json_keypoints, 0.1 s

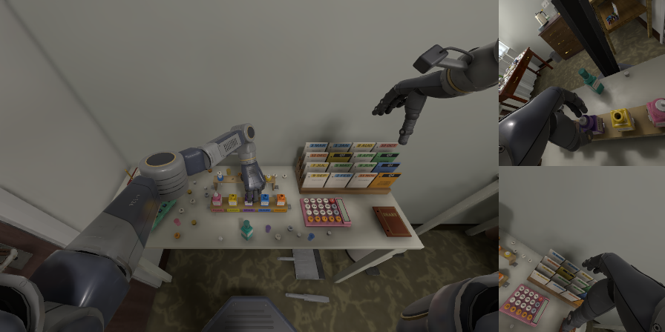R 484 -344 434, 0 0 -100, 100 0 0, 96, tips 15 -12 123, 21 106 124, 4 106 125, -13 107 122, -28 104 102. L 501 -1 97, 0 1 -100, 94 33 1, 32, tips 15 -23 125, 24 -70 125, 7 -70 125, -10 -40 66, -22 -40 58. Base. Head 0 48. Camera 113 -4 694, 67 0 -74, 0 -100 0
{"right": {"points": [483.9, -344.9, 553.6, 425.7, -344.3, 433.7, 541.7, -344.3, 433.5], "thumb": [14.9, -12.0, 123.1], "index": [21.1, 105.6, 124.2], "middle": [3.9, 106.3, 125.3], "ring": [-12.5, 106.7, 121.6], "little": [-28.1, 104.4, 102.2]}, "left": {"points": [500.4, -2.2, 216.7, 525.3, 7.5, 96.8, 476.4, -9.6, 96.5], "thumb": [15.2, -23.4, 124.5], "index": [23.7, -70.3, 125.3], "middle": [6.6, -70.2, 125.4], "ring": [-9.9, -39.9, 65.5], "little": [-21.6, -40.4, 58.0]}, "base": [0.0, 0.0, 0.000], "head": [0.001, 0.837]}

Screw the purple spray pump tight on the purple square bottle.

{"right": {"points": [484.2, -342.8, 554.3, 426.0, -342.6, 434.4, 542.0, -342.5, 434.2]}, "left": {"points": [500.4, -0.5, 216.8, 518.6, 18.4, 96.9, 482.0, -19.1, 96.8], "thumb": [15.0, -23.4, 124.5], "index": [23.3, -70.2, 125.3], "middle": [6.6, -69.4, 125.4], "ring": [-10.4, -40.0, 66.2], "little": [-21.5, -39.4, 59.3]}, "base": [-0.1, 0.1, 0.000], "head": [-0.001, 0.837]}
